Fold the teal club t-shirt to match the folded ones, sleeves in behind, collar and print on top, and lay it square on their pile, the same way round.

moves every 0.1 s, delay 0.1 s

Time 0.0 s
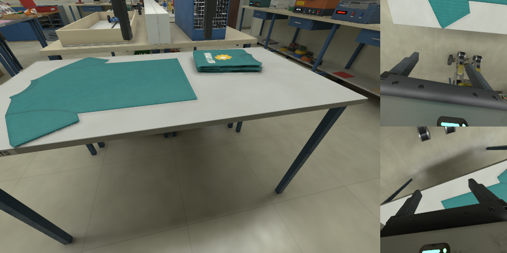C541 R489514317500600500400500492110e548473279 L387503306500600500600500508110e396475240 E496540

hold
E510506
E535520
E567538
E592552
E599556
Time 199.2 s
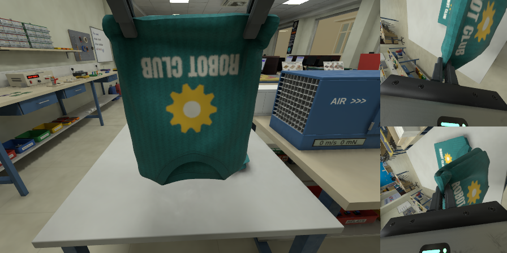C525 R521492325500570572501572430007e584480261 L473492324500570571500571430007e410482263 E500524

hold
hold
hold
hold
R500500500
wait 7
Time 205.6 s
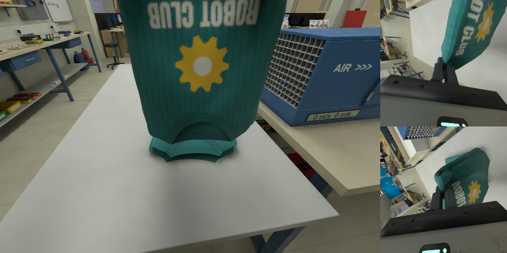C536 R526487325503570572497572430007e585475258 L478487326503570571497571430007e412477269 E503535

hold
R499504501500499500500 L499504500500499500500
R498509502 L498509500500498500500
R498513503500498500500 L497513500500498500500
R498514504500497501500 L497514500500498500500
R498515505500497501500 L497515500500497500500
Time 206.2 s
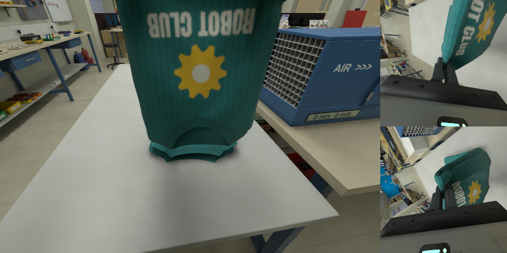C536 R525492326501570572499572430007e587477259 L477492326501570572499572430007e411478270 E503535

R498516506500497500500 L498516501500497500500
R498517507500498500500 L498517503500498501500
R499518508 L499518504500499501500
R500519509 L500520507
R500520510 L500520511e497505505
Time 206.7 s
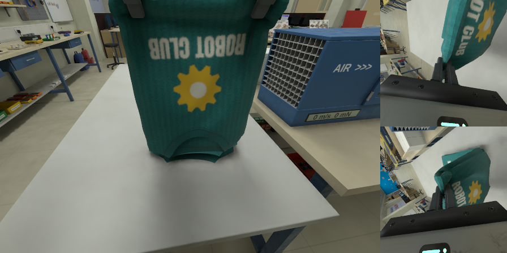C536 R524500330499570572501572430007e589479262 L476500328498570572501572430007e410480271 E503535

R500520512 L499520513500500500500e498505505
R500519513 L499519514
R500518516 L500518517
R500517518499499500500 L500516519499500500500
R500516519 L500515519
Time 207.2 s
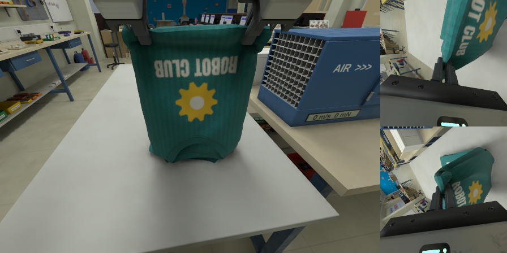C536 R524511337499570571501572430007e589483267 L476511336498570571501571430007e409484275 E503535

R500515520499500500500 L499515519
R499514520 L499515520499500500500
R499514519 L500515520
R500514518499500500500e494504508 L500514518
R500513517 L500513516499500500500e503505506
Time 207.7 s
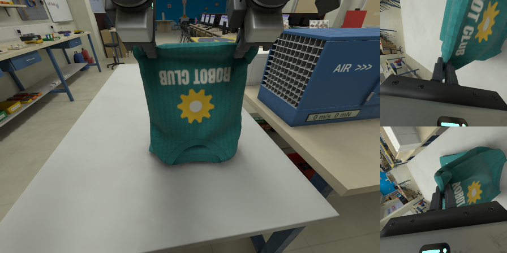C536 R524520349498571570502570429007e586487274 L476520348498571570502570429007e410489282 E503535

R499512516499501501500 L500512516e504504505
R500512515499501501500 L500512515
R500511513499500500500 L499511513499501500500
R500509512 L499509512
R500509511499500500500 L500508511499500500500
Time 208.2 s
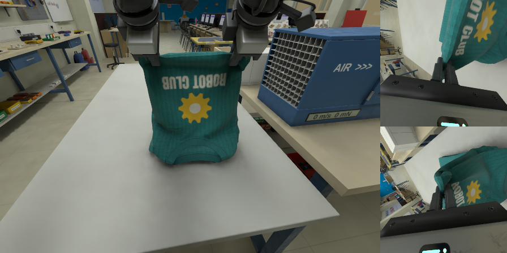C536 R524526357498573569502569427007e584490278 L475526355499573569502569427007e412492285 E503535

R500507509 L500508509
R500504505 L500504505
hold
L500500500
R500500500
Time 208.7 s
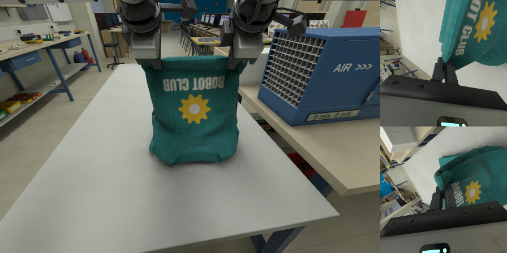C536 R524528359498573568502568427007e583492280 L475528358499573568502568427007e413493286 E503535

hold
hold
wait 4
R500504505 L500504505
R500509511499500500500 L500509512499500501500
R500514517498500500500 L500513517498500501500
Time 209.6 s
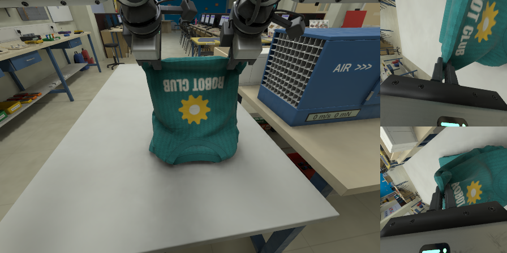C536 R523529361498573568502568427007e583492280 L475529360499573568502568427007e413494287 E503535

R500515519 L499515519498500500500
R499517521498501500500 L499517520
R499518522498501500500 L500518522498500500500
R500520522498500500500 L500519523497500500500e511509510
R500520522497500500500 L500520522497501500500
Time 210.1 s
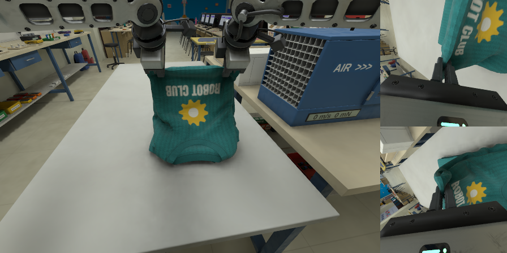C536 R523538372499576565502565424007e578498286 L475538371498576565502565424007e417499292 E503535

R500520522497500500500 L499520521497501500500
R499519521497500501500 L499519520497500500500
R500517518497500501500 L500517519498500500500
R500515516497500500500 L500515516498500500500
R500513514 L499513514498500500500
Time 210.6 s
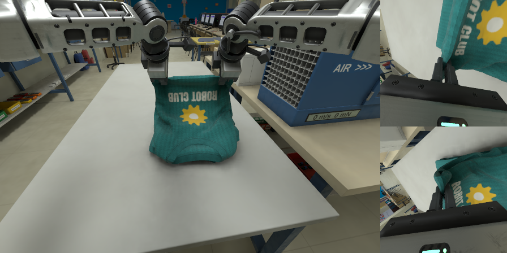C536 R523549384498580560502560420007e568507294 L475549382499580561502561420007e424507298 E503535

R499511511498500500500 L500511511498500500500
R500506506 L500506506
hold
hold
hold
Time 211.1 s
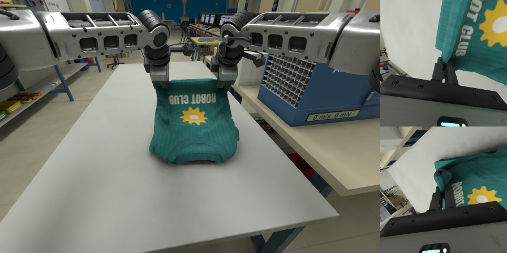C536 R523552387498581559502559419007e565510295 L475552386499581559502559419007e427510300 E503535

L500500500
hold
R501500498 L501500498
R500500496 L500500496 B502500501
R500500494 L500500495 B505500502
R501500493500501500500 L501500493 B508500503
R502500491 L502500491499501500500 B510500503
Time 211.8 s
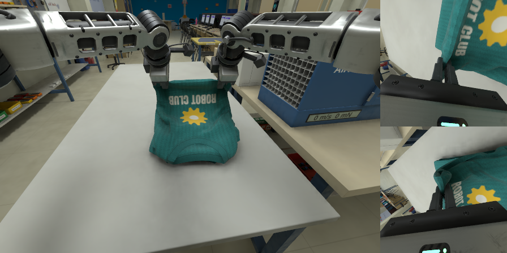C536 R523552385498581559502559419007e568509295 L475552384499580559502559420007e425509300 E503535

R502500489 L502500489 B511500504
R503500487499501500500 L502500488e495493496 B512500505
R503500485 L503500487 B513500505
R504500484500501500500 L504500486500501500500 B515500505
R505500484500501500500e512491492 L505501485 B515500505
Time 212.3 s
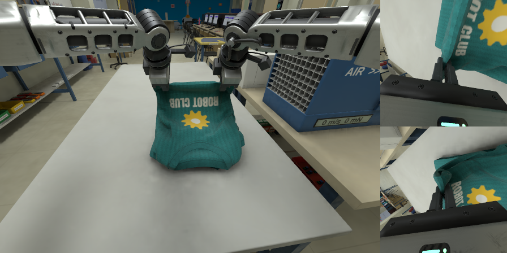C536 R524552379499581559501559419007e573507293 L476552378499581559501559419007e423506298 E503535

R505501484 L505501485499501500500 B516500506
R505500483499501500500 L504500485 B516500506
R505500483 L504499486500501500500 B516500506
R505500484500502500500 L505500486500502500500 B515500505
R505500484 L505500486 B514500505
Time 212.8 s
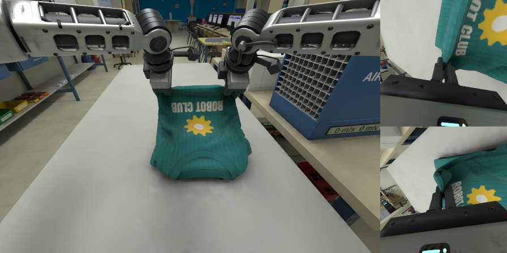C536 R527552370500581559500559419007e579503288 L479552370500581559500559419007e420505296 E503535

R505500486 L505500487 B513500505
R504500487499501500500 L505500488500501500500 B511500504
R504500489 L504500490 B510500503
R504500490 L503500492499501501500 B509500503
R504500493500501500500 L503500494 B507500503
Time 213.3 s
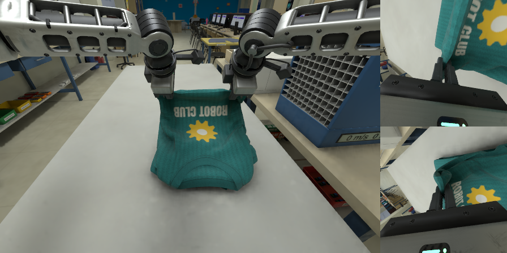C536 R529552362501581559498559419007e584501285 L481552363502581559498559419007e418503295 E503535

R502500495 L503500496500501500500 B504500502
R502499497 L502499497 B502500501
R502500498 L502499499
R502500499499501500500 L503500501
R501500500
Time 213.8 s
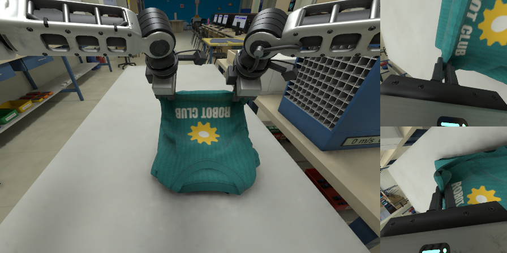C536 R531552360502581559498559419007e586500283 L483552362502581559497559419007e419503295 E503535

hold
hold
hold
hold
R501504505499500500500 L500504505499500500500
R501510510498500500500 L501509510498500500500
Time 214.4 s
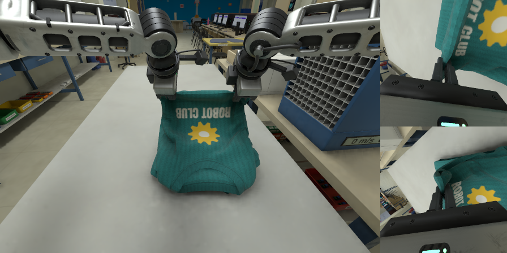C536 R531553361503581558497558419007e586501284 L483553363502581559497559419007e419504295 E503535

R501515513497500501500 L501514513496500500500
R501516515496500501500 L501516515496501500500
R501517517496501500500 L501518517496501500500
R501519518496501500500 L501520518496500500500
R502520518495500501500 L501520518495500500500
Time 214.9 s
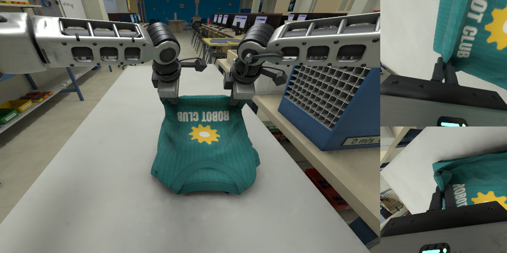C536 R532562369503585552497553415007e581507290 L484562371502585552497552415007e425510299 E503535

R502519518495500501500 L501519517495500501500
R501518516495500500500 L501518516495500501500
R500517514496500500500 L500517514496500500500
R500514512497500500500 L500514512497500500500
R500511510497500500500 L501511510497500500500
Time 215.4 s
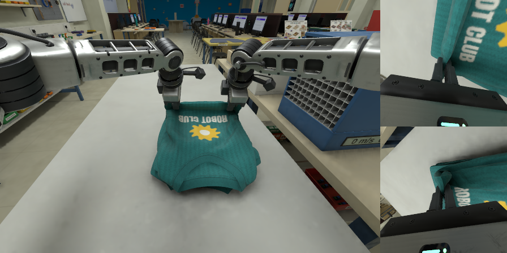C536 R532571377502589545496545411007e575514294 L484571379502589545497545411007e431517303 E503535

R500506505 L500506506
hold
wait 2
L500500500
hold
R500500500
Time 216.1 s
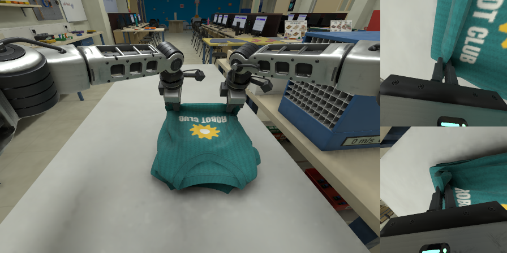C536 R532573379502590544497544410007e572516296 L484573381502590544497544410007e435519304 E503535

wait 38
R500500501
R500501502 L500501502
R500503504 L500503504
R500504506499500500500 L500504505499500500500
R499504506 L500504506
R500505507 L500505507
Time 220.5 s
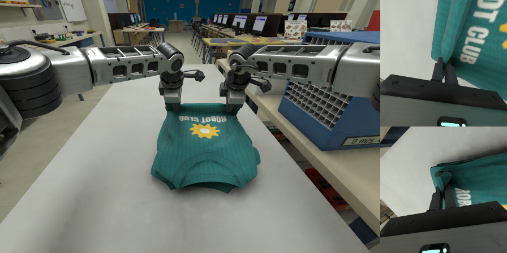C536 R532574380502590543497543410007e571518297 L484574382502590543497543410007e436521304 E503535

R500505508 L499506508
R500506508 L499506508
R500506508 L500505508
R500505508 L500505507
R500505507 L500505507
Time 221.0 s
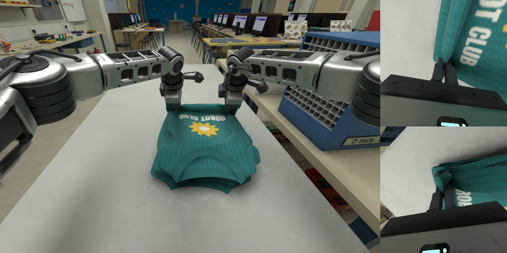C536 R532577385502590543497543410007e566521298 L484577386502590543497543410007e440524305 E503535

R499505506 L500505506
R500504506 L500504505
L500503503
L500501502
hold
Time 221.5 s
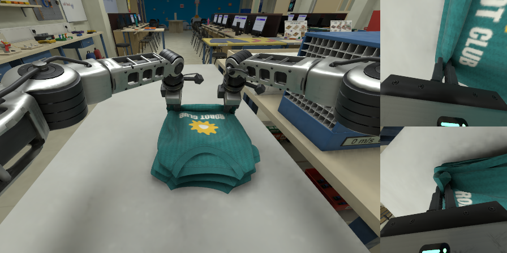C536 R532579387502590543497543410007e562524299 L484579389502590543497543410007e444526305 E503535

hold
hold
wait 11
R500500501500500500540 L500500501499500500540
R500498501499500500540 L500499501499500500540
R500497501499500500539 L500498501500501500522
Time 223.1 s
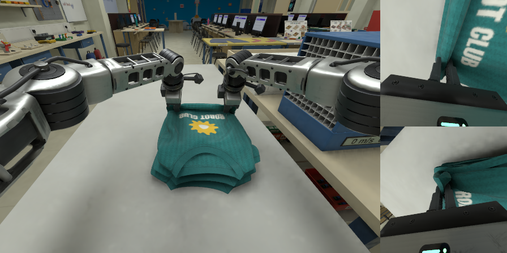C536 R532578388502590543497543410025e562524299 L484578389502591542497542409043e445526305 E503535

R499496501 L500496501
R499496501 L500496501500500500500
R500496501 L500496501
R500496500 L500496501
R500497500
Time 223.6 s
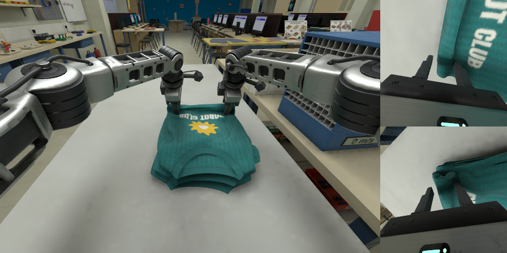C536 R532576388502591542497542409049e561523299 L484577390502591542496542409049e445526305 E503535

L500499500
hold
hold
hold
L500500500
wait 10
R500500502501500501500 L500500502501500500500
R500500504502500501500 L500500504502500500500
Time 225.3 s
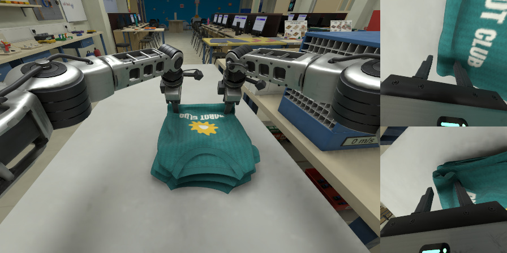C536 R532576388502591542497542409049e561523299 L484576390502591542496542409049e445525305 E503535

R500501506503500500500 L501501505502500500500
R500501506503500499500 L501501506503500500500
R500501507503500500500 L500500508504500500500
R500501508504500500500 L499500508504500500500
R501501509504500500500 L501501509504500500500
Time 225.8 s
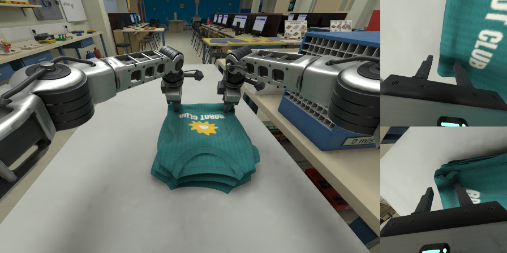C536 R532576391501588547496547412049e560524300 L484576393502588547496547412049e446526305 E503535

R501500509504500500500 L501501510504500500500
R500500511504500500500 L501500511504500500500
R500500512505500500500 L501500511504500500500
R500500513505500500500 L501500513505500500500
R501500513505500499500 L501499513505500500500
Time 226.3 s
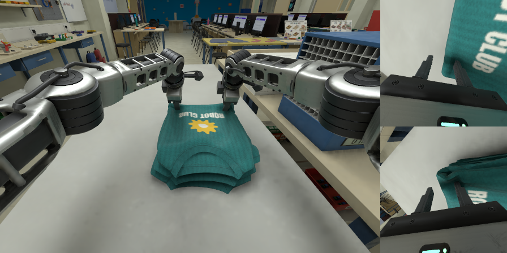C536 R532576397501584554496554416050e556527300 L484576399502584554496554416049e452529305 E503535

R500499510504500500500 L500499510504500500500
R501498507504500500500 L500498507504500500500
R501493504504500500500 L500493504504500500500
R500488502 L500487502
R500484501501500500500 L500484501502500499500
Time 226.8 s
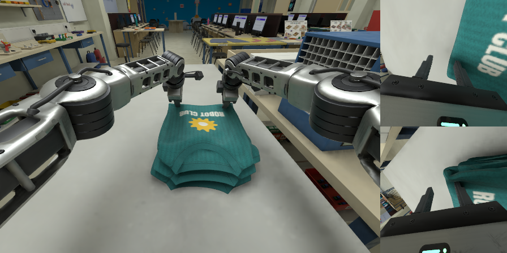C536 R532575401502580560497560420050e555527300 L484575403502580559496559420049e453530304 E503535

R499484500 L500484499
R500485497 L499485497499499500500
R500485494499500500500 L500485495e500487499
R501485493 L500486493498500500500
R499486492498500500500 L499487492
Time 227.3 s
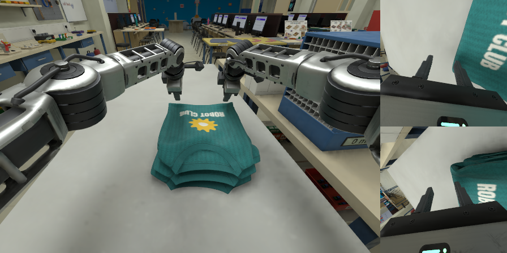C536 R532566400502580560497560420049e557523299 L484566402502580560497560420049e452524304 E503535

R500488492 L500488492499500500500
R499490493499500500500 L500489493
R500494496 L499494495499500500500
L500498498
hold
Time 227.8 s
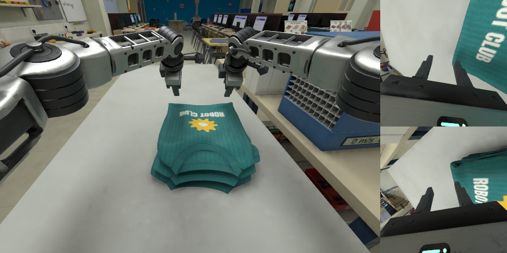C536 R532560396502581559497559419049e560518298 L484560398502581558497558419049e447519304 E503535

R500500500
R500499499500500500540 L500499499500500500540
R500494494499500500540 L500495494500500500540
R500488488499500500540 L500489489499500500540
R500483483 L500484483499500500521
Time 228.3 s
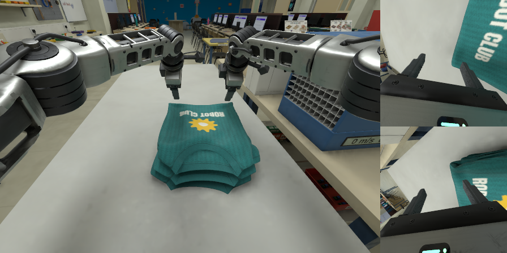C536 R532560395502581558497558419089e561517298 L484559397502581558497558419090e445518304 E503535

R501482479 L500481480
R500480476499500500500 L499480476
R500479474e518478487 L500479473499501500500
R500479471498500500500 L500479471e481479491
R500479469 L500479469499500500500e482478489
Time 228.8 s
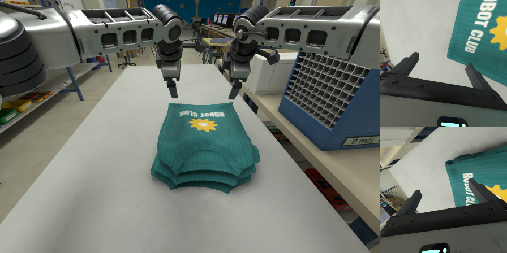C536 R532549384502582557497557418110e572507293 L484549386502582557497557418110e434509301 E503535

R499479468 L499480468
R499480467 L499481467499500500500
R499482467 L499482468
R499484468 L499483469
R498486470 L499486471
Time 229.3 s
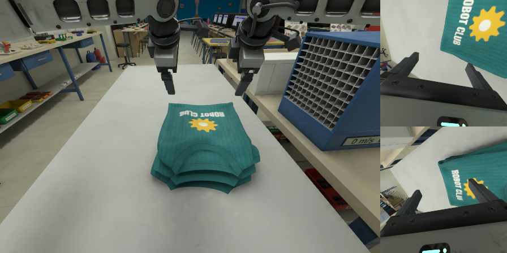C536 R532538366502582557497557418110e582497284 L484538368502582557496557418110e424499295 E503535

R498487473 L499488473e489488489
R499490477 L498490476e491488489
R499492481 L499492480
R499496489 L500496489
L500499497
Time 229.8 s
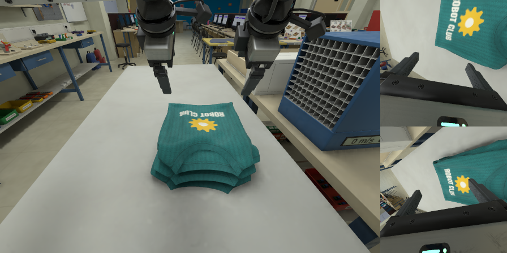C536 R531532352502583556497556417110e587492278 L483532354502582557497557418110e419494289 E503535

R500501500
hold
hold
hold
hold
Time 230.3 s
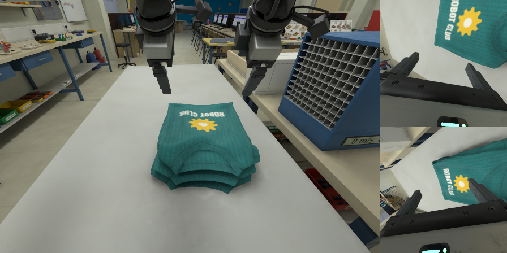C536 R531532351502583556497556417110e587492277 L483532353502583556496556418110e418493289 E503535

hold
hold
hold
hold
hold
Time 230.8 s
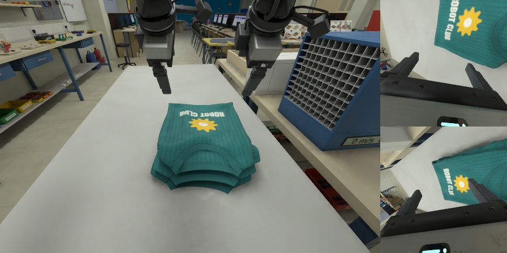C536 R531532351502583556497556417110e587492277 L483532353502583556496556417110e418493289 E503535

done
